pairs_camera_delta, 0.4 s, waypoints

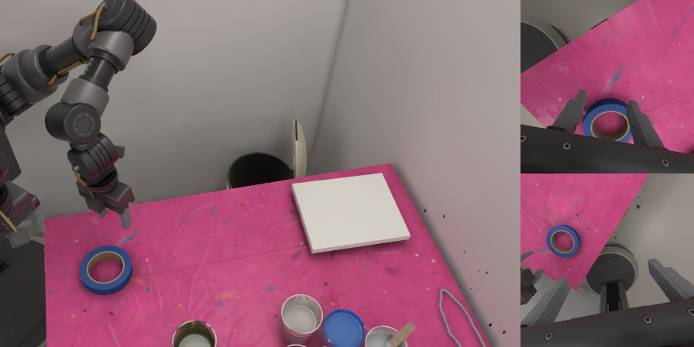R -421 130 902, -8 64 77, -49 64 -59, 110. L -328 99 1195, -1 64 77, 89 36 -28, 56. Camera 1858, 8 -63 -77

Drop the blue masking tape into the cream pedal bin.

R: position x=+0 y=+0 z=+0 | L: position x=-56 y=+36 z=-44 rotation rx=-4.3 ry=+2.0 rz=+6.5
